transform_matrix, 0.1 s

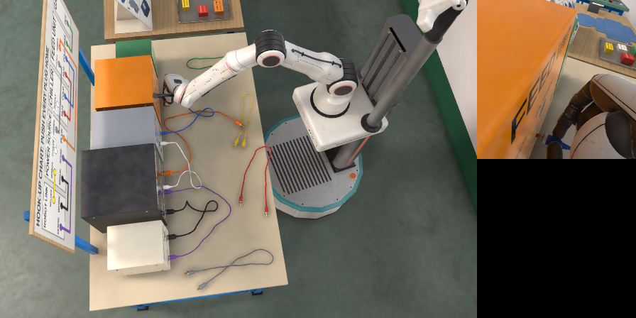R 722 -318 43, 35 -10 -93, -25 -97 1, 0, tips 25 51 155, 26 79 157, 9 64 88, -14 61 79, -31 60 72. Base. Camera 763 695 1683, -15 -35 -93, -94 33 3
matrix: 0.906 -0.245 0.346 0.722 -0.225 -0.969 -0.099 -0.318 0.360 0.012 -0.933 0.043; gripper: 0.000; thumb: 0.025 0.051 0.155; index: 0.026 0.079 0.157; middle: 0.009 0.064 0.088; ring: -0.014 0.061 0.079; little: -0.031 0.060 0.072
base: 0.000 0.000 0.000

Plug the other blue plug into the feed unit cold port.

matrix: 0.905 -0.246 0.347 0.723 -0.226 -0.969 -0.099 -0.320 0.361 0.012 -0.933 0.043; thumb: 0.028 0.067 0.147; index: 0.029 0.065 0.149; middle: 0.009 0.064 0.089; ring: -0.015 0.062 0.079; little: -0.031 0.060 0.071
